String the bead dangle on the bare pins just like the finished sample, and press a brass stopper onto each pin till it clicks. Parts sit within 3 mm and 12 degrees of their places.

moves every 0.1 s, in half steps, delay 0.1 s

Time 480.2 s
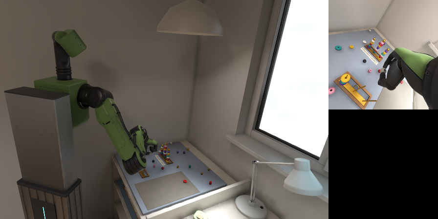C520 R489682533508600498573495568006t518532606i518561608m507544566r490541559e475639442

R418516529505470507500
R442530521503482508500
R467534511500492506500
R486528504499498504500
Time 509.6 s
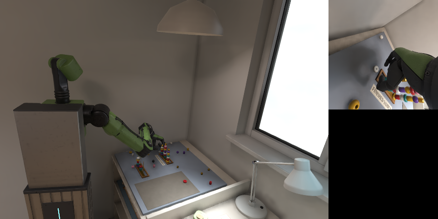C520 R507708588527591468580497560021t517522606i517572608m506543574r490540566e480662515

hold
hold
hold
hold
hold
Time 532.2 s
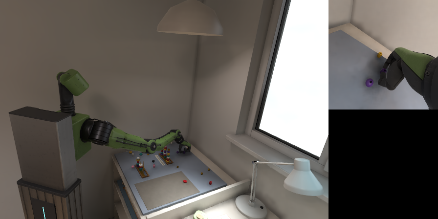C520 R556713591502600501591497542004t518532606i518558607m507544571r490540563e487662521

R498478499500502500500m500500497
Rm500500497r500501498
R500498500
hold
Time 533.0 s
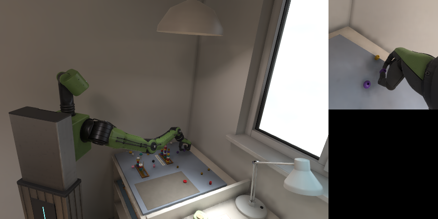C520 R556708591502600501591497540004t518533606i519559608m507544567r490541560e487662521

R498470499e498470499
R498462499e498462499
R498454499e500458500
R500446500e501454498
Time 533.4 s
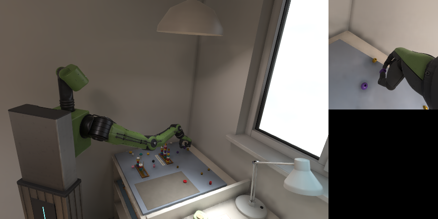C520 R556701591503600501591497540004t518533606i519559608m507544567r490541560e487656521

R500446500e501454498
R500450500e500454500
R500454500e500456500
R500458500e500458500
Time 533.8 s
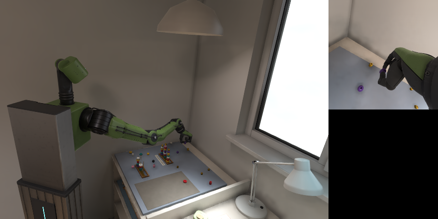C520 R556690591503600501591497540004t518533606i519559608m507544567r490541560e487646521

R500460500e500460500
R498460499e500460500
R498456499e500458500
R500458500e500456500
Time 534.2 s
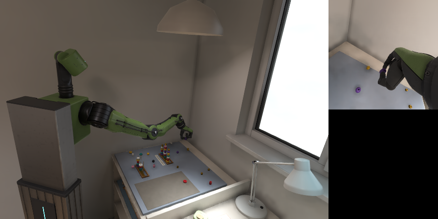C520 R556682591503600501592497540004t518533606i519559608m507544567r490541560e487637521

R500456500e500456500
R500454500e500456500
R498456499e500458500
R500458500e500458500
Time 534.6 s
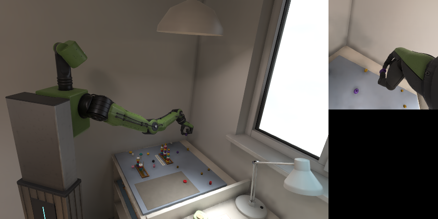C520 R556672591503600501592497540004t518533606i519559608m507544567r490541560e487628521

R500458500e500458500
R500456500e500458500
R498458499e500458500
R498458499e500456500
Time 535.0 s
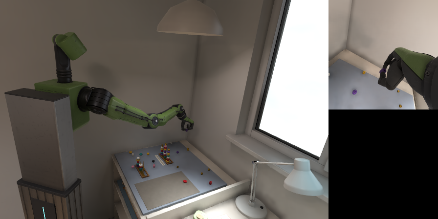C520 R556663591503600501591497540004t518533606i519559608m507544567r490541560e487619521

R500454500e500454500
R500454500e500456500
R500456500e500458500
R500462500e500458500
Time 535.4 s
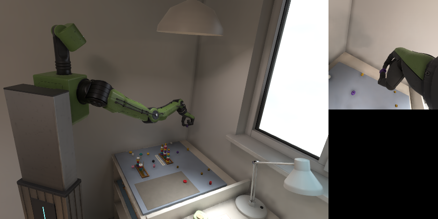C520 R556654591503600501591497540004t518533606i519559608m507544567r490541560e487610521

R500468500e498458499
R498478499e498470499
R498488499
hold
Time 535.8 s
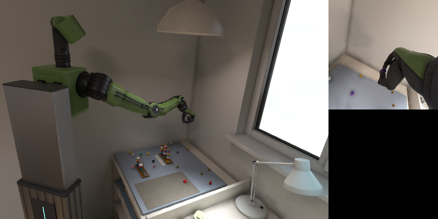C520 R555649591502600501591497540004t518533606i519559608m507544567r490541560e487602521

hold
hold
hold
R498500499
R492516491500498497500
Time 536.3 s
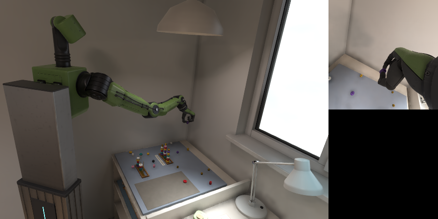C520 R556648591502600501591497540004t518533606i519559608m507544567r490541560e487602521

R485534481498494493500
R471554467496490489500
R456564456496488489500
R441570446496486489500
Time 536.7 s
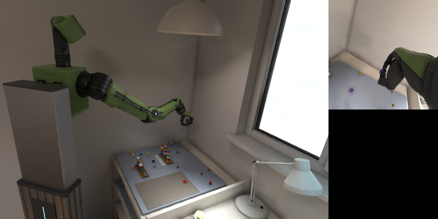C520 R553655587507600500590494544004t518533606i519559608m507544567r490541560e486609515

R434564445497484492500
R428560443498484493500
R424554444498484496500
R420548443497482497500
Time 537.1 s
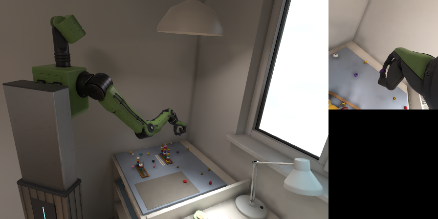C520 R540668575514599499584489553004t518533606i519559608m507544567r490541560e481624495

R417540441498482499500
R415534439499484502500
R412530439499484504500
R412524439499486504500
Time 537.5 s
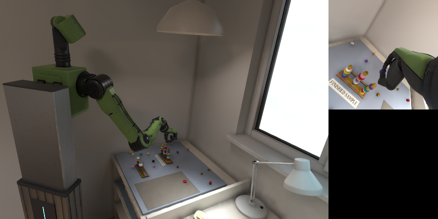C520 R524676562516599499576488563004t518533606i519559608m507544567r490541560e477631475

R411518438500486506500
R411512438499486507500
R409508437499486507500
R410502435501486508500t500501500i500496498r500500499
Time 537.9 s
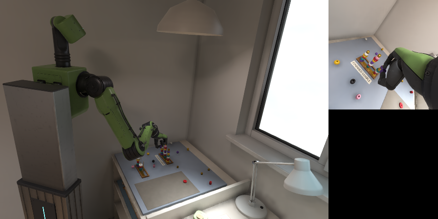C520 R506680549513599501570490571004t518533606i519559608m507544567r490541560e472631458

R410498435501486508500
R412492437499488510500
R418488442499488510500
R436490455501492508500
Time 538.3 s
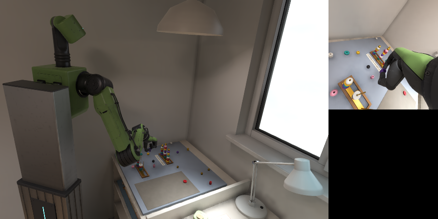C520 R488679536507600502563494578004t518533607i518559608m507544567r490541559e468628441

R455494469500494506500
R473496482499496504500
R485498490
hold
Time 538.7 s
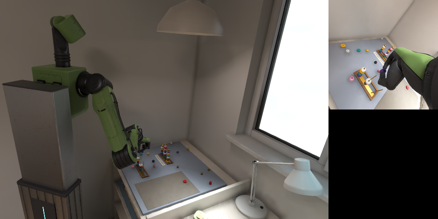C520 R478677529502600502559497581004t518532607i518559608m507544567r490541559e466625433

hold
hold
hold
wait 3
R497512503497504503500
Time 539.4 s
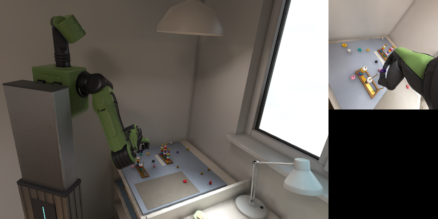C520 R477677528502600502559497581004t518532607i518559608m507544567r490541559e466625433

R496522505496506505500
R496526502
R497526500497498500500
R500534500498494499500
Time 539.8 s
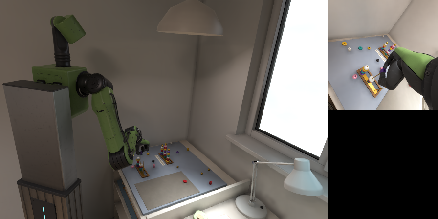C520 R476681529500600500561500579004t518532607i518559608m507544567r490541559e462627435

R500544500500494500500
R500554500500492500500
R500558500500492500500
R500556500500494500500
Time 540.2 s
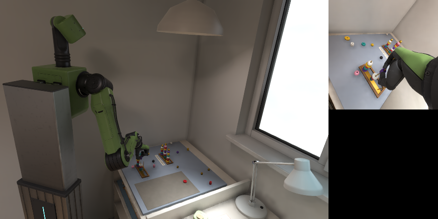C520 R476691529500600499557501582004t518532607i518559608m507544567r490541559e458630435

R500548500500496500500
R500528500
hold
R499500502
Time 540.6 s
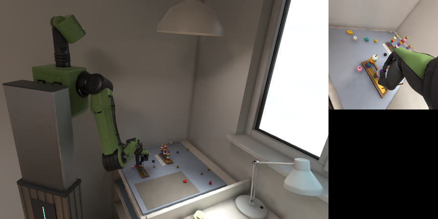C520 R476699529500600499555501584004t518532607i518559608m507544567r490541559e454632437

hold
Rt499501499
R500498500t500500499i500499500
Rt500499500i500501500
R500496500t501498500i500502500
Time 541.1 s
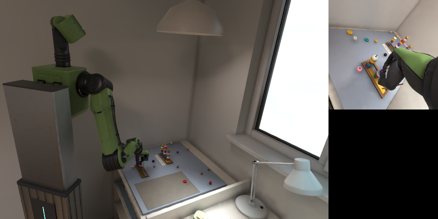C520 R476699529500600499555501584004t518532607i518559608m507544567r490541559e454632437

R500492500t500496501i499503500
R500476500t500495502i499504500
R500458500500504500500t499494500i499509500m500500503r500499503
R500440500500508500500m500500505r500499505
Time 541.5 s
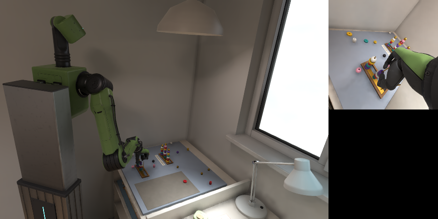C520 R476696529500600499555500584011t518527608i518563608m507544567r490541559e455631437

R500430503502510501500m500500506r500499505
R501434517504506498500r500500504
R506450539508502497500m500500503
R510482567511502499500
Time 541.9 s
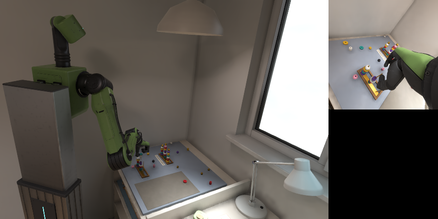C520 R477683531501600502559498581018t517524607i517570608m507544573r490540565e461629436

R512514587511502502500r500500501
R512534596510504504500
R514540594509504505500
R513546591509504505500
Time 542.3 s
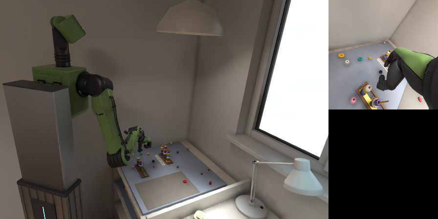C520 R479686549499600509561493579018t517524607i517570608m507544574r490540566e456636449

R513550588506504505500
R513552583503504505500
R512552577500502506500
R512554566500502506500
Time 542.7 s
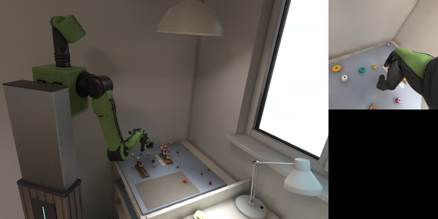C520 R481696567495599512563494577018t517524607i517570608m507544574r490540566e452642468

R509550553500502506500
R505540534499502504500
R503528518497502503500
R503518505499502502500
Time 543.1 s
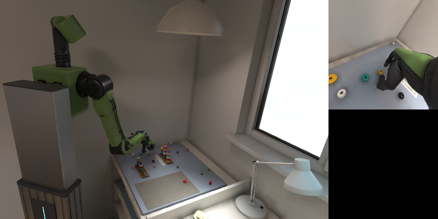C520 R482706577492599512565496576018t517524607i517570608m507544574r490540566e450642483

R503508503
R501504498
hold
hold
hold
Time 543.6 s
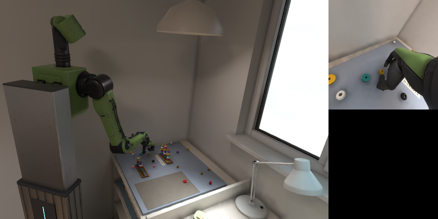C520 R483708578491599511565497576018t517524607i517570608m507544574r490540566e450641485

hold
R505506504
R506514508
R508520509
R508524509
R506524505
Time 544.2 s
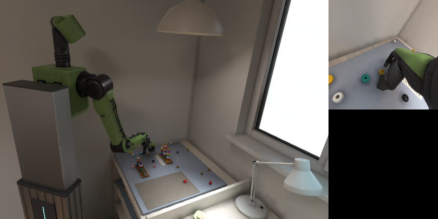C520 R484710579491599511565497576018t517524607i517570608m507544574r490540566e451641488

R502522501
R500516500500500500500
R500508500
hold
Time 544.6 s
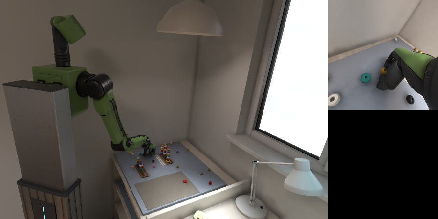C520 R485715579491599511565497576018t517524607i517570608m507544574r490540566e451640491

R500500500
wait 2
Rt500505500i500495500
hold
Ri501495500
Ri501494500
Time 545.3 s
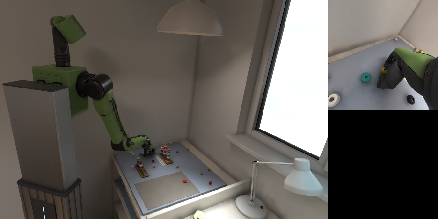C520 R485715580491599511565497576013t517527607i517566608m507544574r490540566e451640491

Rt500501500
Rt500502500i500495500
Rt500500499i500499499
Rt500501498i500497498m500500499r500500499
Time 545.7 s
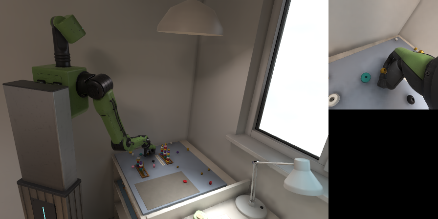C520 R485715580491599511565497576008t517529607i518561609m507544574r490540566e451640491

R500492500t500502498m500500497r500500497
R500476500t501503499i501496499
R498462490500502500500m500500497r500500497
R495454469503504500500m500500497r500500497
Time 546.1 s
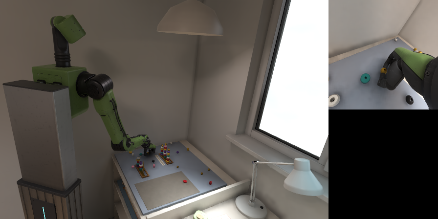C520 R485713580491599511565497576007t518530606i518560608m507544572r490540564e451641490

R492450451504504498500t499502499m500500497r500500497
R490450438504502498500m500500497r500501498
R489448430504502498500
R489446424506504500500
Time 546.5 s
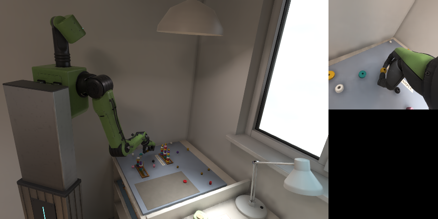C520 R484703571492599514567495574006t518531606i518560608m507544568r490541560e452642476

R487442420506502500500
R486440416504502498500i500496498m500500499r500501499
R485442413
R487444412
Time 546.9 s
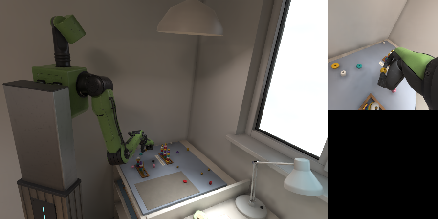C520 R482691554494598518568491573006t518531606i518560608m507544567r490542560e455638455

R487448412497500500500
R487452412492500501500
R488466423490500502500
R490486444492502503500
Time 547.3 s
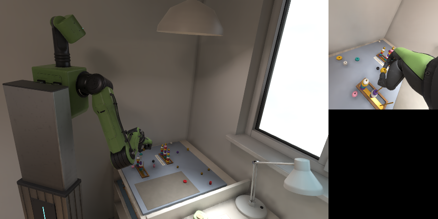C520 R479680536494599516568493573006t518531606i518560608m507544566r490542559e465627436

R494500468495504503500
R496508486
R497508495499502502500
hold
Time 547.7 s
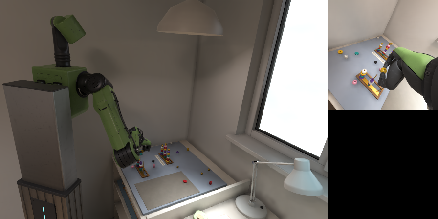C520 R478678528492599512570497572006t518531606i518560608m507544566r490542559e469621430

hold
hold
hold
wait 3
R495506506503494500500
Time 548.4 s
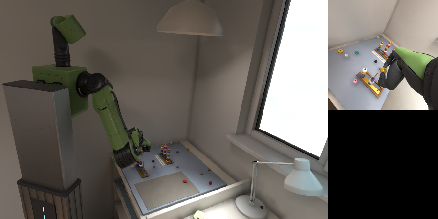C520 R478679527492599512570497571006t518531606i518560608m507544566r490542559e469621430

R491512511504488498500
R492518509504488498500
R493522505503490497500
R496526502
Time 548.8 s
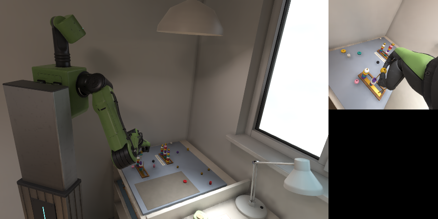C520 R476681529492599513566495575006t518531606i518560608m507544566r490542559e466622430

R499528502500498500500
R500538500500498500500
R500548500500496500500
R500550500
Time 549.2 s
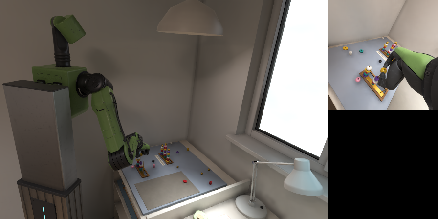C520 R476687529492599513563494577006t518531606i518560608m507544566r490542559e462625431

R500544500500498500500
R500526500
hold
hold
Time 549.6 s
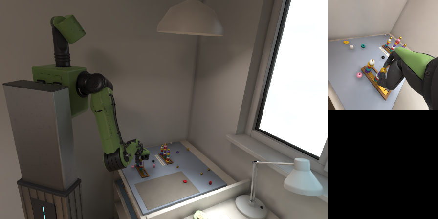C520 R476696529492599513562495578006t518531606i518560608m507544566r490542559e457628433

hold
Rt499500499i501495497
Rt499500500i501496498
Ri500499500
R500498500t501500500i500501501
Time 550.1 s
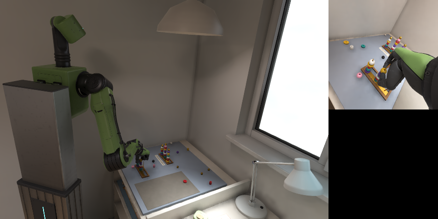C520 R476696529492599513562494578007t517530606i518560608m507544566r490542559e458628433

R500496500t500498499i499503500
R500492500t500497499i499504499
R500474500500502500500t500495500i500504499
R500452500t499493501i499509500m500500504r500499503
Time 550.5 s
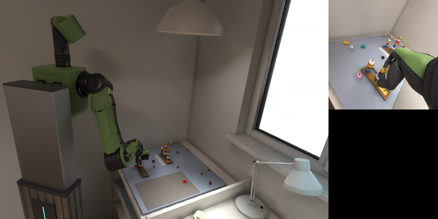C520 R476695529492599513562494578010t518528606i518563608m507544566r490542559e458628432

R506434500500504500500t499495500m500500506r500499505
R517432499498506499500i499505500m500500506r500499505
R552462495497516497500r500499504
R586500490493528499500m499500502
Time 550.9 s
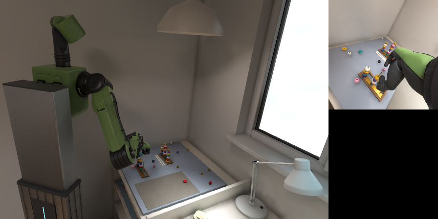C520 R478683529493599513564494576021t517522606i517571608m507543572r490541563e466623430

R603524486493538499500
R603530486494540500500
R598528482496540499500m500500501
R595524479497540497500
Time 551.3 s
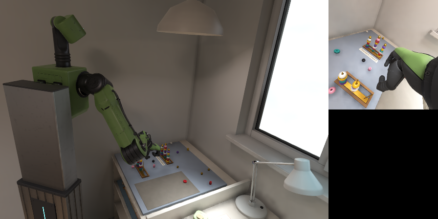C520 R497686526496599510581497559021t517522606i517572608m506543574r490540566e477618434

R592522477498540499500
R590522475500538497500
R586522471500538497500
R583520469500540497500
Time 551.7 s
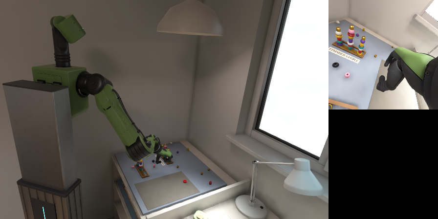C520 R515692521500600510594497534021t517522606i517572608m506543574r490540566e481617439

R577518466500540497500
R574520467503540497500
R569522467503540497500
R563526467504538498500
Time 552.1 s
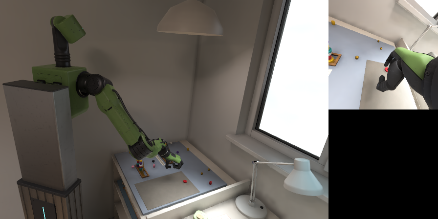C520 R532696514505599510600495506021t517522606i517572608m506543574r490540566e483618444

R554534468503538500500
R545540470504536501500
R528538480505528504500
R516530488503518503500
